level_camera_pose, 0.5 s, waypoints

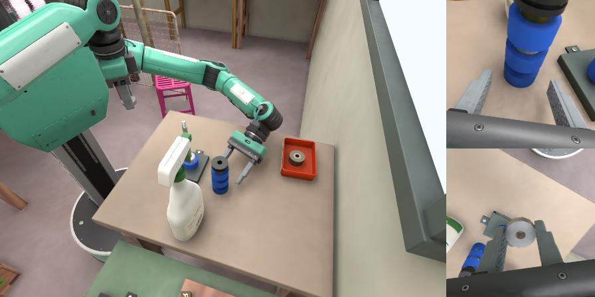R -239 364 479, 0 100 0, -34 0 94, 34. L 16 581 405, -57 50 -65, -75 0 66, 68. Base. Camera 614, 0 76 66, 100 0 0
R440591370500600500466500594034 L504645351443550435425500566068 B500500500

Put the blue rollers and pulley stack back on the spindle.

R440591370500600500466500594000 L498649344
